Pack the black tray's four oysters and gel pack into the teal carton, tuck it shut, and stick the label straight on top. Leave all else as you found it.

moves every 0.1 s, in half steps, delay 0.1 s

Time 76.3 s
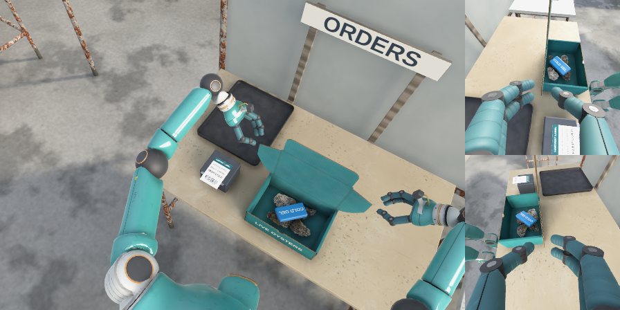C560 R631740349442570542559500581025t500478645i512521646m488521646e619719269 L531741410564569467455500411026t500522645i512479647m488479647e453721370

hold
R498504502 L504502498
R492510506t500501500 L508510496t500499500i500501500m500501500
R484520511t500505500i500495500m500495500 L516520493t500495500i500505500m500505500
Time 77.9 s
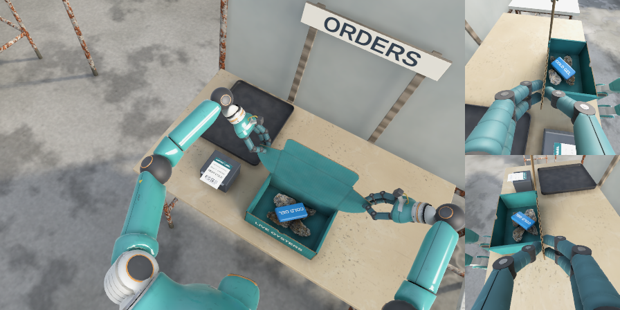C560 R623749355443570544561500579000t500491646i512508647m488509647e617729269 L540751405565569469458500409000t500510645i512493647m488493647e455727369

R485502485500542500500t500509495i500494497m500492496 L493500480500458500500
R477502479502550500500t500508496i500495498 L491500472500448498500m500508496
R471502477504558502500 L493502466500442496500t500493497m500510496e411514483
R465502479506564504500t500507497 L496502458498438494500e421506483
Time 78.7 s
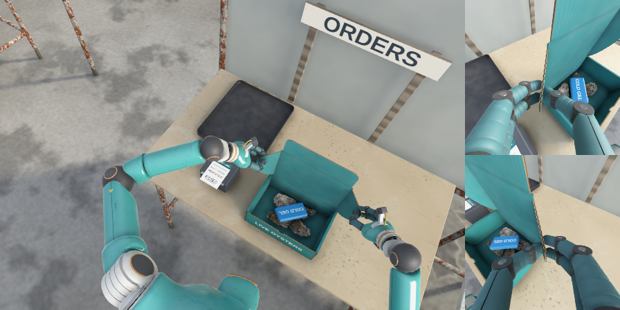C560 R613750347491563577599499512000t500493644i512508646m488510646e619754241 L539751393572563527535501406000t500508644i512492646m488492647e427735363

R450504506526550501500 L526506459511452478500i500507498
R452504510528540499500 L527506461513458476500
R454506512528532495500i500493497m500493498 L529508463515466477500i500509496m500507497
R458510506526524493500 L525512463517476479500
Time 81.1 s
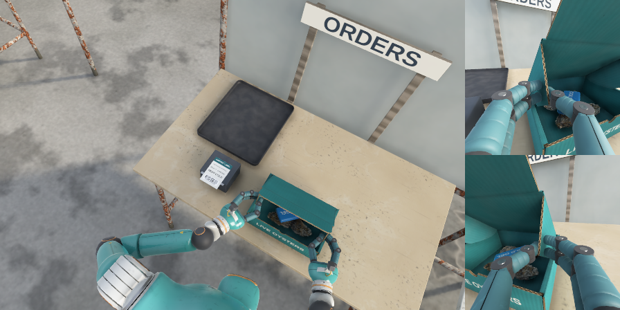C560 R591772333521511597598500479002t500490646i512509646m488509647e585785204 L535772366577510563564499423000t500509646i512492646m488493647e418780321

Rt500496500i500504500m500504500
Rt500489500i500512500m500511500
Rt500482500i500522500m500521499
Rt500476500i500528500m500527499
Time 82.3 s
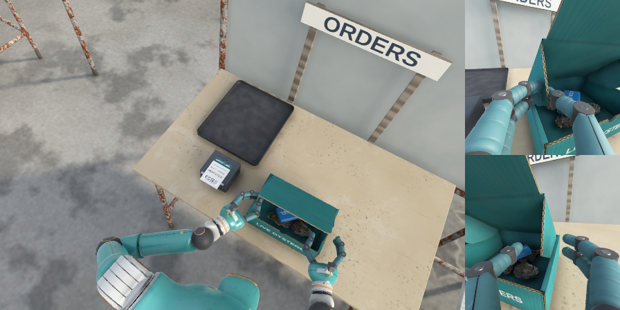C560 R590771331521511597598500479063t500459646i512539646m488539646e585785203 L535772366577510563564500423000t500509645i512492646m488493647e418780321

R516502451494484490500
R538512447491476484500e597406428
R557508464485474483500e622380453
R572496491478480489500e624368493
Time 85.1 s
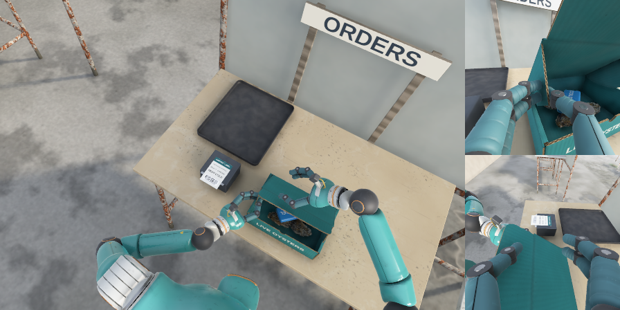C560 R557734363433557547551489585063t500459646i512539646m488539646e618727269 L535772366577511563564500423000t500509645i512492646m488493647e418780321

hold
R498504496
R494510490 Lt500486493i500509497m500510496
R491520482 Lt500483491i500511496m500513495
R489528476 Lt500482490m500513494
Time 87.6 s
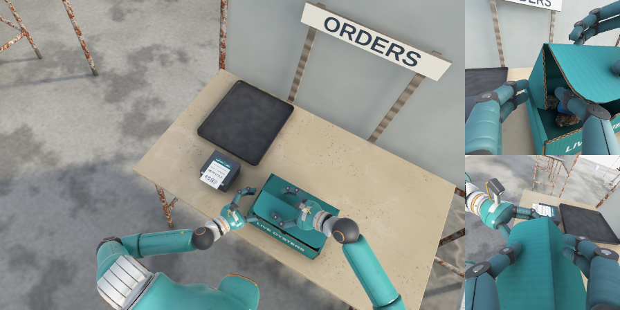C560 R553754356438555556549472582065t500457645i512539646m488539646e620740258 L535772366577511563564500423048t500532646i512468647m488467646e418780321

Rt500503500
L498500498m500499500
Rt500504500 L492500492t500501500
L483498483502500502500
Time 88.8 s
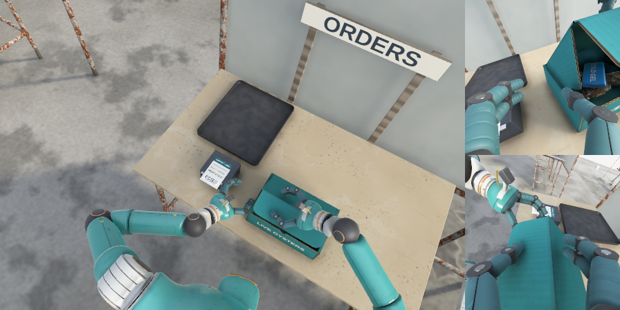C560 R553754356438555556549472583062t500460646i512539646m488539646e620740258 L525774377563546563559524423060t500539645i512462647m488462647e414758345

L528486563466508541500
L528494553477522535500
L524504541489540526500
L523512531499556518500
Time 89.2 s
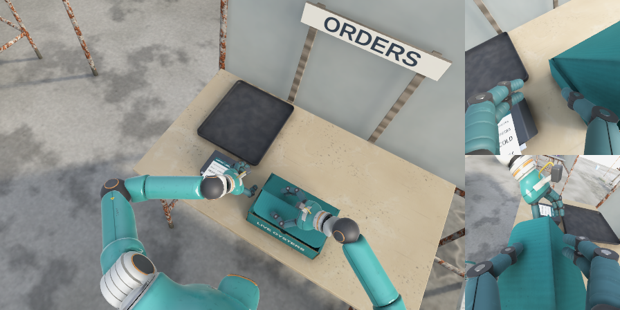C560 R553754356438555556549472583062t500460646i512539646m488539646e620740258 L530773389556571544540523411060t500539645i512462647m488462646e424743359

Rt500503499 L521518527506564512500
L523518525508566510500
Rt500502499 L523518525510566510500
L523518525510568512500
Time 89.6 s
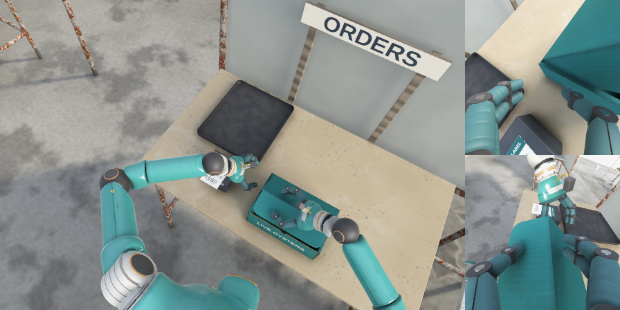C560 R553754356438555556549472583062t500460645i512539646m488539646e620740258 L534777394563574522499529404060t500539645i512462647m488462646e425737361

Rt500502500 L525518525510568512500
L525518525510568510500
L525520525510568510500
L525520525510568512500
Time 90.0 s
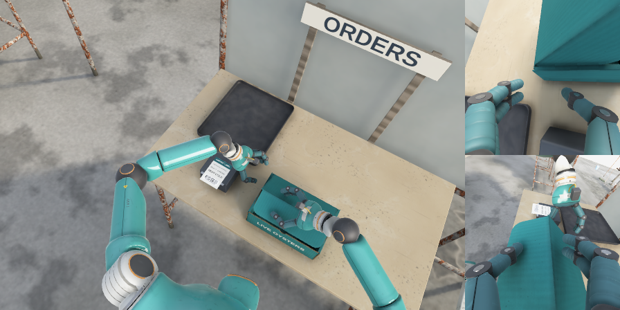C560 R553754356438555556549472582062t500460645i512539646m488539646e620740258 L539781399561579495451533419060t500539645i512462647m488462646e436735365

Rt500502500 L527520519510562510500
L530524511508552508500
L528530499506534506500
R502504502502500498500 L529534487504520504500
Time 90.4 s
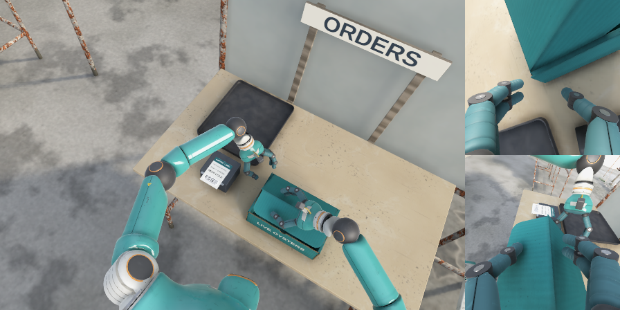C560 R553754356438555556549472582062t500460645i512539646m488539646e620740258 L546787401548584474419531451060t500539645i512462647m488462646e461734367

R502510502506500496500 L521532481
R502516504512500492500 L513524478
R504520504518500489500 L503516480
R504524506523502485500 L497506486
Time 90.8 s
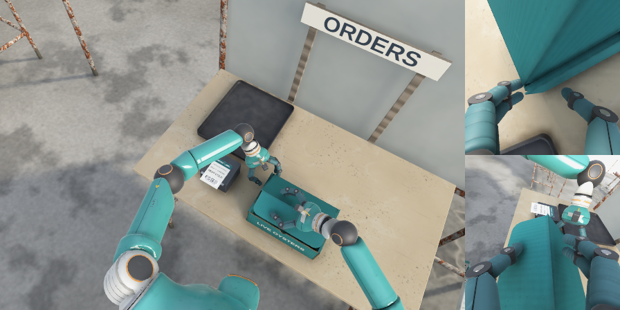C560 R553756356440553560547463580062t500460645i512539646m488539646e620742256 L549792396546585474417531454061t500539645i512461647m488462646e463737365

R506526506525502485500t500502500
R506522506523500487500t500502501
R506516506518500489500 Li500505500
R504512506512500490500t500501501
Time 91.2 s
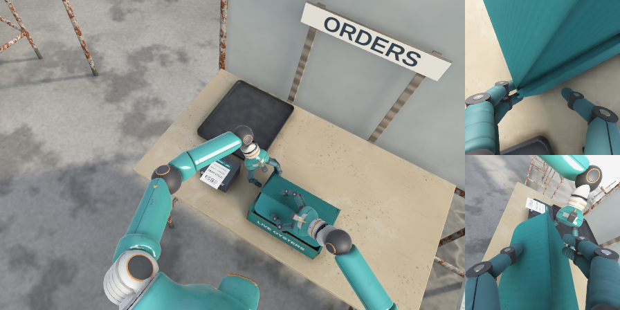C560 R554760357444548568544447573062t500460646i512539646m488539646e620746252 L548792396547585474417531453062t500539645i512458647m488462646e462737366

Li500506500
R502506504 Li500507500
R504504504502502498500
Li500508499
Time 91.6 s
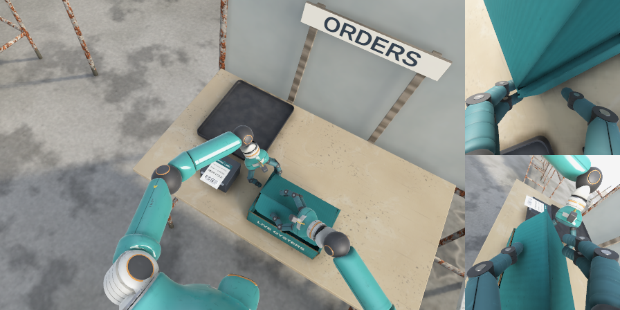C560 R554761357445548569542445572062t500460646i512539646m488539646e620746252 L548792396547585474417531453062t500539645i512459647m488462646e462737366

L500502496
Rt500500499 Li500508499
R502506504498500502500 Li500509499
R504512506494500504500
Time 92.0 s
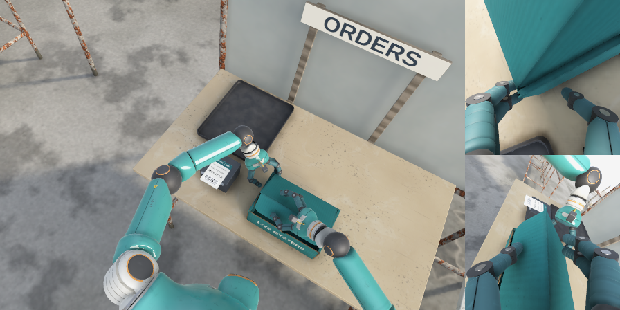C560 R554761358446548569543445572062t500460646i512539646m488539646e620747252 L548792396547585474418531453061t500539645i512460647m488462646e462737366

R506518508490502506500 Li500509499
R508524510488502508500 Li500510499
R506530508490500506500
R504534506494500502500
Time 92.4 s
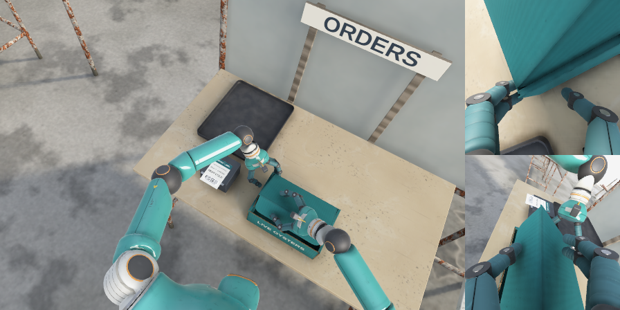C560 R555765359443550565546453576064t500458645i512539646m488539646e619747253 L548792396547585474418531453061t500539645i512460646m488462646e462737366

R500534500500502498500 Li500511499
R496530494506502496500t500503501 Lt500497500i500506500m500502500
R494526488500500500500 L496494502t500489500i500502500m500511500
R493522486490500506500 L494484510t500488500i500501500m500512500
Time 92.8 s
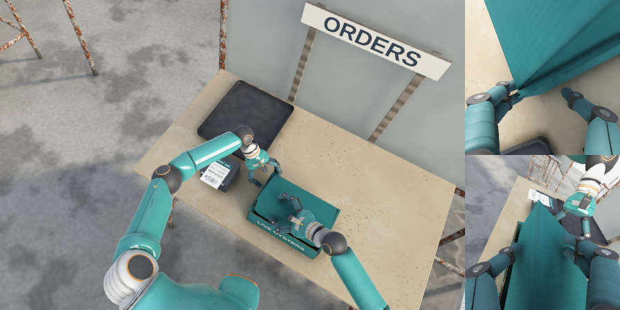C560 R554772357443550565546454576066t500458646i512539646m488542646e617751251 L548792396547585474417531453057t500536646i512460647m488464647e462737366

R494518490475500515500t500502500m500499500 L491466520504494494500t500488500i500501500m500512500
R496518492461500523500t500504499i500496500m500492500 L485454529509484486500t500499500i500501500m500501500
R496516496455500524500t500509499i500492500m500489500 L483450533513472474500t500491497i500510499m500506498
R498516498457500524500t500499500i500501500m500494500 L483448531517462465500t500498500i500502500m500502500e396506498
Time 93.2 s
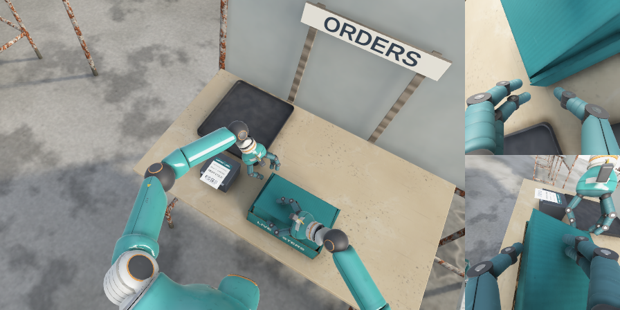C560 R553774355437555555550475583063t500461645i512538646m488544646e617750253 L546784401554582482424539448043t500527646i512461647m488473647e457735367

R500516500461500525500i500503500 L481450525519458461500t500496500i500509500m500504500e388508490
R500514500465500521500m500496500 L477450521520456459500t500499501i500512500m500503501
R500510500473500515500 L464464503521462467500i500512500m500503500
R500504502482500511500m500496500 L445474482523472477500t500496499i500502499m500503499
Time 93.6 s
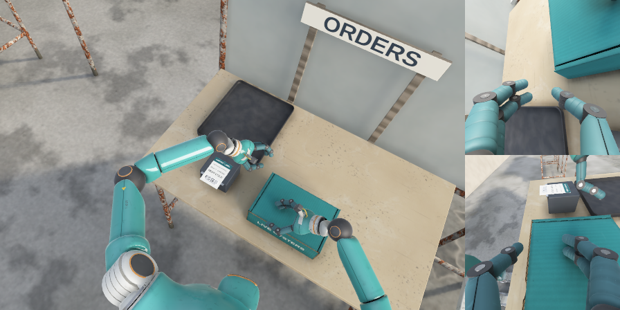C560 R553777355427557539552508585062t500460646i512539646m488540647e614750260 L540773407576562518460567437030t500522645i512474646m488478646e429737363

Rm500496500 L422490457520482489500t500486496i500507498m500511497
L404502438520488499500t500500501i500501500m500500501
L396508432522492503500t500495498i500508499m500505499
R500502500m500498500 L393510430522494505500t500508502i500502501m500496501
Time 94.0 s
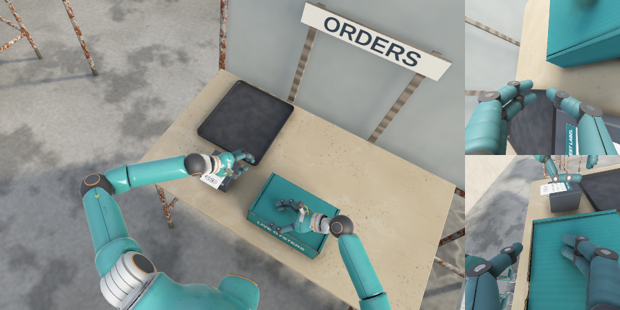C560 R552778355426556536551512585062t500460646i512539646m488538647e613750261 L521772395575555536469578446020t500517644i512478646m488482646e406735352

Rm500499500 L398510436520494505500t500505501i500501501m500497501
L406514442520492503500
L416522453520490501500
L423534463520486497500
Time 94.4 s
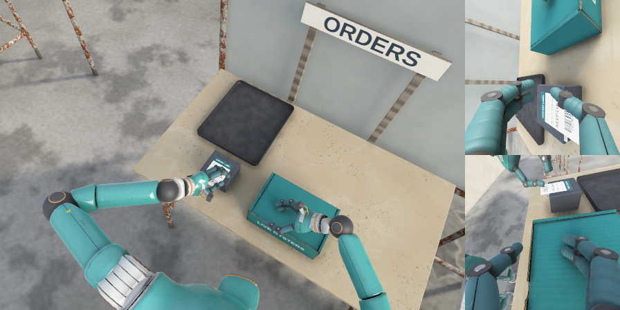C560 R552778355426556537551512585062t500460646i512539646m488538647e613750261 L503773384572551546469584455025t500521645i512479647m488479647e391732340

Rm500500501 L437536478520486495500
Rm500501500 L456532492516486495500
L476522499510490494500e492542450
Le497516480
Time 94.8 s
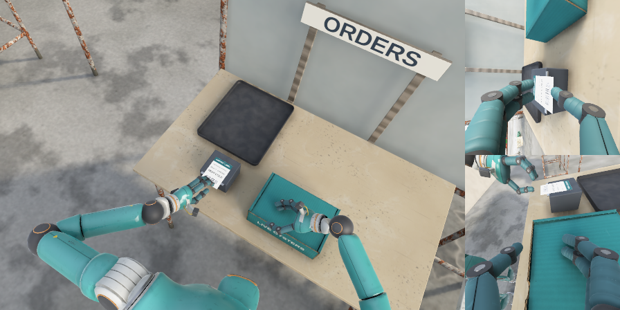C560 R552777355426557537551512585062t500460646i512539646m488538647e613750261 L491780380569542559476590464026t500522645i512479647m488479647e382744320

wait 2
Rm500501500 L500502500
hold
Rm500502501 L500502500
L500508506
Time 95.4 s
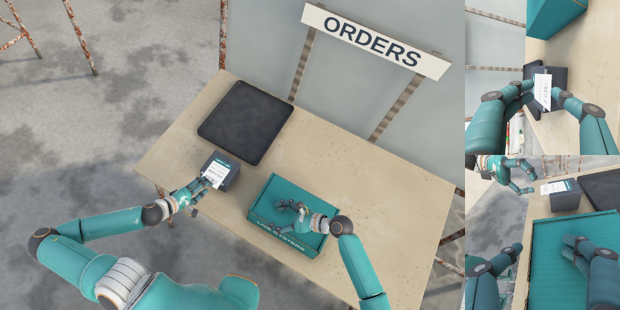C560 R552778355426557536551512585062t500460646i512539646m488538646e613750261 L490780380569541560477591465026t500522645i512479647m488479647e381746317

R500504500498500500500 L502516512500498500500t500496500i500504500m500505500
L503522520i500505500
Rm500503500 L507524526500498500500t500495500i500505500m500506500
L509520526t500496500i500505500m500506500
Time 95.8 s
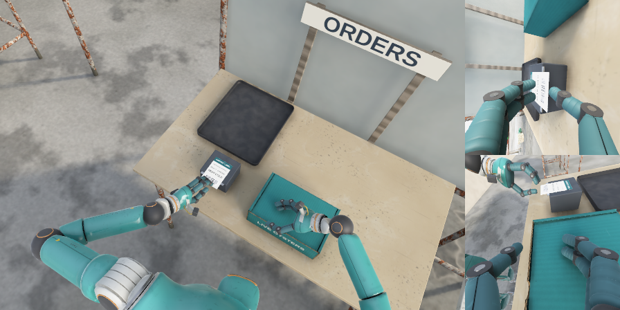C560 R552778355426557536551512585062t500460646i512539646m488538647e613749261 L491785383568541561478591464018t500518645i512483647m488484647e384750318

R500506500 L509510522500498500500t500496500i500505500m500506500
L507504516t500496500i500505500m500506500
L506502510t500496500i500505500m500506500
Rm500504500 Lt500496500i500505500m500506500
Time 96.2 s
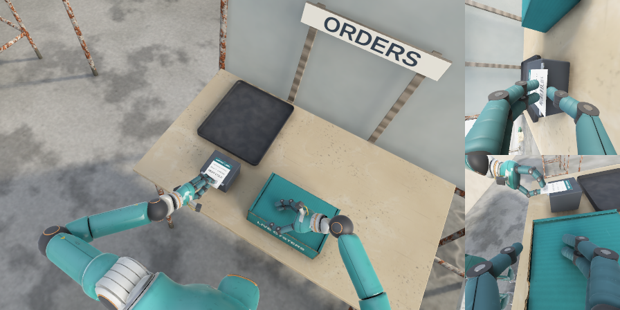C560 R552778355426557536551512585062t500460646i512539646m488539646e613750261 L492786387567541562478591464009t500514645i512487647m488489647e386751320

Lt500496500i500505500m500506500
Lt500496500i500505500
Lt500495500i500505500m500501499
Rm500504501 Lt500495500
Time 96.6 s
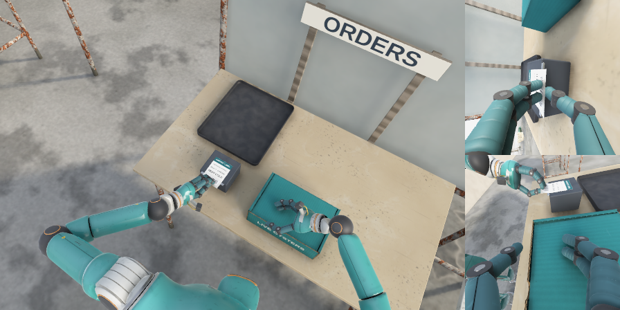C560 R552778355426557536551512585062t500460646i512539646m488539646e613750261 L492786387567541562478591464000t500510646i512493647m488493648e386751321

L500498502t500498499i500502499m500505498
L502490502t500495497i500505497m500510497
Rm500504501 L502480502498500502500t500491494i500508495m500512495
L502462504494500504500t500489494
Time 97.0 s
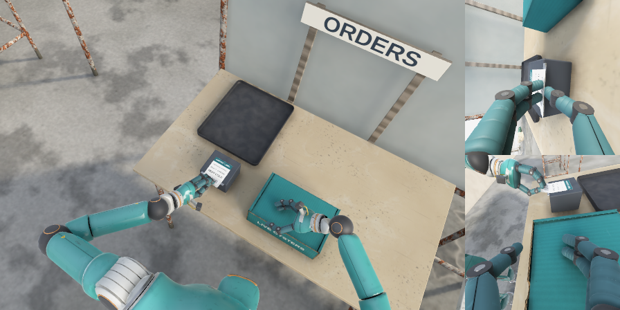C560 R552778355426557536551512585062t500460646i512539646m488539646e613750261 L493784388567541562478590464000t500509645i512495646m488495647e386749322

Rm500505501 L504446506492500506500t500489495i500507497m500509496
L508430510488500508500
L511418516484500509500i500508497
R502506502 L513414523482500511500
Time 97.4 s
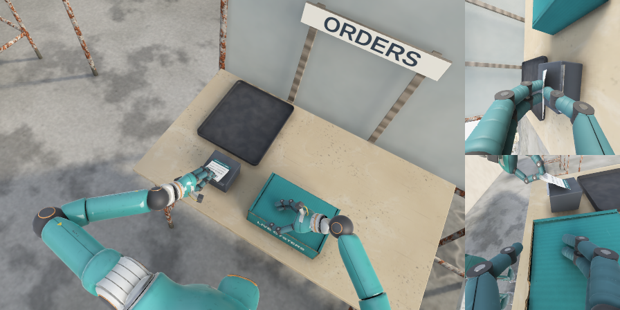C560 R552778355426557536551512585062t500460646i512539646m488539647e613750261 L494772389565548558474587457000t500508645i512495646m488496647e385738330

L515420525484500511500
L513438521488500508500
Rm500506501 L507458516492500506500
L504480508
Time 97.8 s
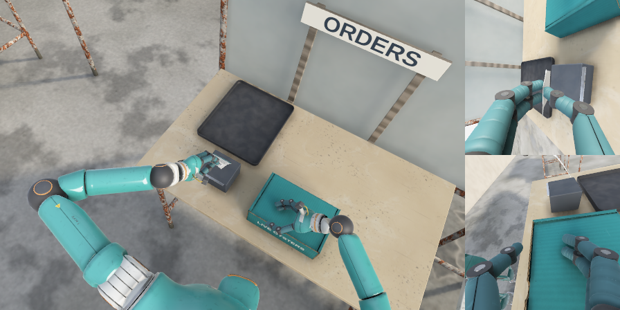C560 R552778355426557536551512585062t500460646i512539646m488538647e613750261 L496757394562559553468580448000t500508645i512495646m488496647e389714341

L502494504498500500500
Rm500507500 L502500502
hold
hold
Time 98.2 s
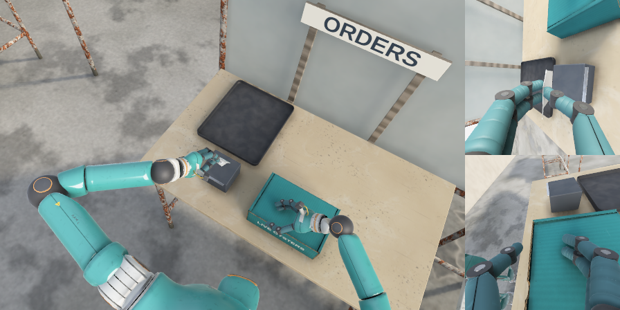C560 R552778355426557536551512585062t500460646i512539646m488539647e613750261 L497755394561560552468579447000t500508645i512495646m488496647e390711342

hold
hold
Rm500507501 L500502502
hold
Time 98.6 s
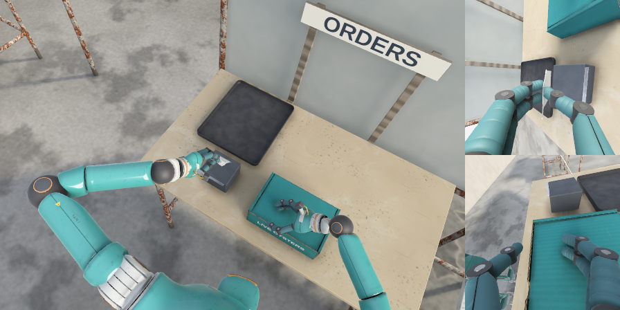C560 R552778355426557536551512585062t500460646i512539646m488539646e613750261 L497755394561560552468579447000t500508645i512495646m488496647e390711342

L502502502
hold
Rm500508501
hold
R502504500t500508500i500492500m500494500 L508502496
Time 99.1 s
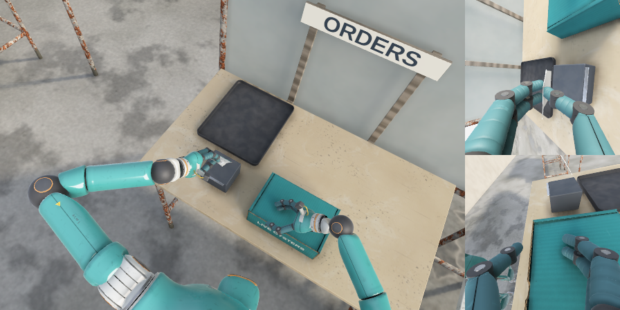C560 R552778355426557536551512585062t500460646i512539646m488539647e613750261 L497755394561560552468579447000t500508645i512495646m488496647e390712342

R502498500t500512500i500488500m500488500 L525502487
R506490498t500512500i500488500e508486498 L551500476
R512478494500500498500t500512500i500488500m500488500 L578498461
R522472489504498496500t500513500i500488500m500488500 L598498448
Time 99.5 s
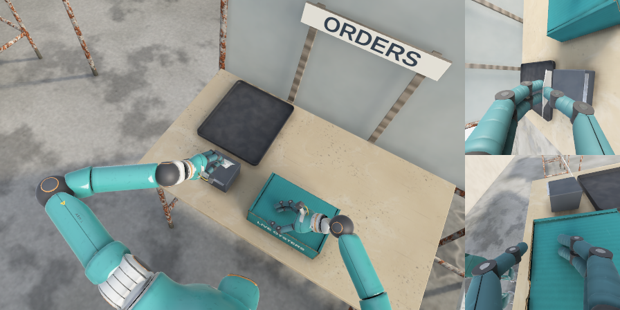C560 R553777355426557536551513585044t500469646i512530646m488531647e614749261 L502756392561560552468579447000t500508645i512495646m488496647e394719346

R531480479506496492500t500512500i500488500m500488500 L608500442
R541484474506496490500t500503499i500498500m500497499 L612500440e632572555
R549486472508494488500t500507498i500495499m500494499 L612500440
R553492478509494486500t500502500i500499500m500499500 L610500442
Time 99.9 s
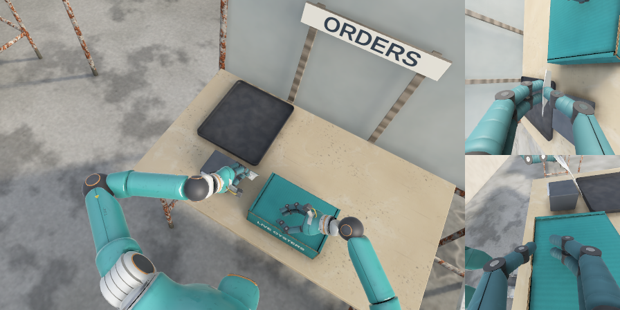C560 R559772351429559537550506586019t500482646i512518647m488519647e618745257 L525755380561560552468579447000t500508645i512495646m488496647e417737358

R552494490509494486500t500506499i500495499m500495499 L610498442
R554498502509494486500t500507497i500494498m500494498 L610500442
R558502512511494486500t500501500i500499500m500499500 L610502442e636516495
R557506518511494486500t500502500i500498500m500498500 L596508448e615508486
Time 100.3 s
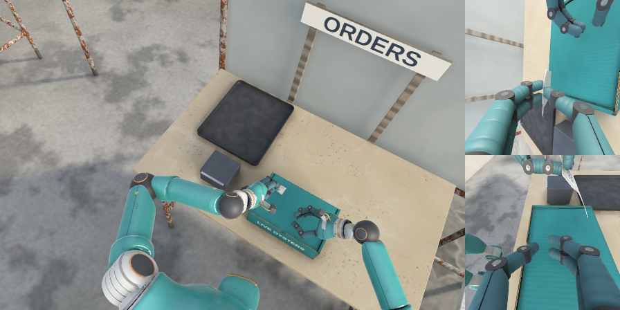C560 R573771349434565538546494589008t500489643i512514645m488514645e622741253 L552755366561560552468579447000t500508645i512495646m488496647e456747362

R557506520509496486500t500497502i500502501m500502501 L578516455e587510481
R557504522509496484500t500496501i500501501m500500501 L551530464
R557504522511494484500t500496501 L525538475502500498500
R549504522509494486500 L507546480506500496500
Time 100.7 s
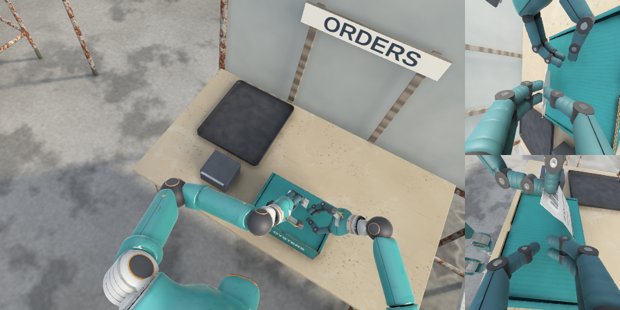C560 R586771353440568541541483590012t500486645i512515646m488515646e622738255 L567760358561560552468579447000t500508645i512495646m488496647e469750358

R535506521506496488500 L497550482508500494500
R513504521504498492500 L491548482510500492500
R491506522502500496500 L491542484510500492500m500507497
R481506519502500498500 L492532488510500494500
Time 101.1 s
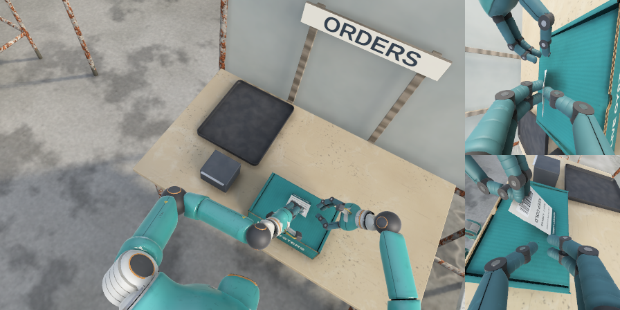C560 R592773357443571542537476590014t500484645i512515647m488515647e621738258 L567769354563554556471583452000t500508645i512495646m488496647e467756355

R481504513 L494522492508502494500e486512495
R488502508 L496514494
L498506498502500500500
hold
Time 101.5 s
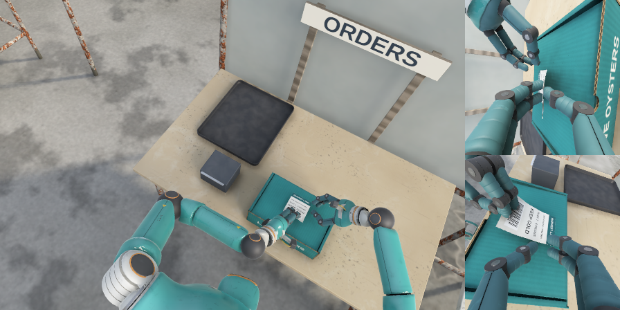C560 R588773360443571543537475590014t500484645i512515647m488515647e619738261 L566774352565549558474586457000t500508645i512495646m488496647e464760354

hold
hold
hold
hold
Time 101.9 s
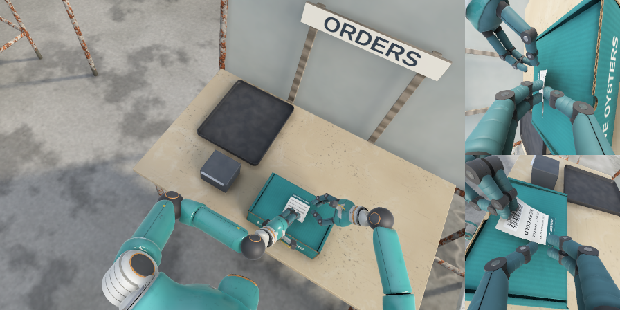C560 R588773361444571543537475590014t500484645i512515647m488515647e619738261 L566774352565549559474586457000t500508645i512495646m488496647e464760353

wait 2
R492502506 L498500500t500495498i500504498m500504499
R479504513 Lt500499500i500501500m500501500
R465508523500500498500 Lt500502500i500498500m500499500
R455512528 Lt500503500i500497500m500497500
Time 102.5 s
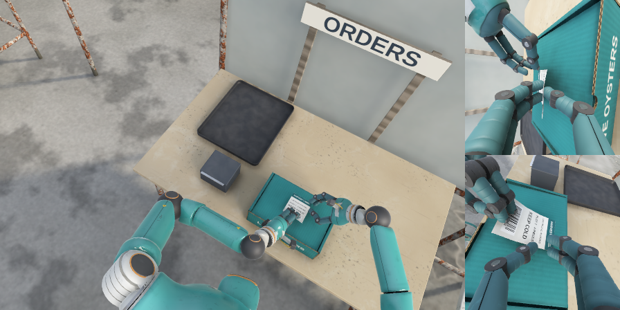C560 R585774362444571543537475590014t500484645i512515647m488515647e618738262 L566774352565549559474586457000t500509645i512495646m488495647e464760353

R457516526e483502525 Lt500504500i500496500m500496500
R465520521502500500500 Lt500508500i500491500m500490500
R482524511 Lt500509500
R492526504 Lt500509500
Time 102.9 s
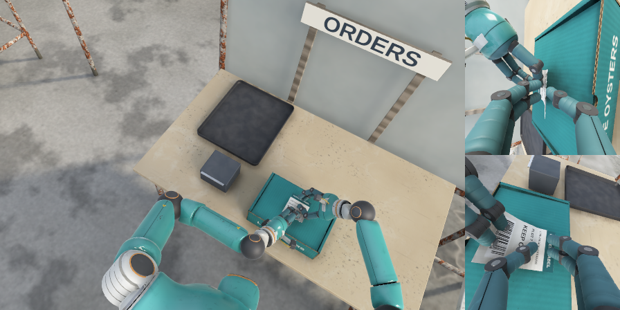C560 R577778368444571543536474590013t500485645i512515647m488515647e614740268 L565774352565549559474586457012t500516645i512487646m488488647e464760353

R500520502 Lt500506500
R500518500 Lt500504500
R500518498m500501501
Rm500502501 Lt500499500
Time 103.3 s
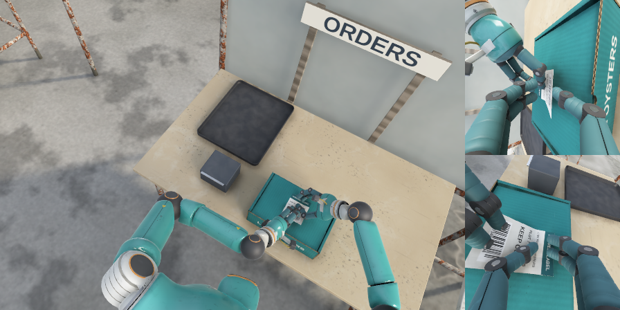C560 R577779368444570544537473589012t500485645i512515647m488514646e613741268 L565774352565549559474586457021t500523645i512485646m488485647e464760353

R500518498t500498501 L502498502
Rm500502502 Lt500498500
Lt500498500
Lt500498500
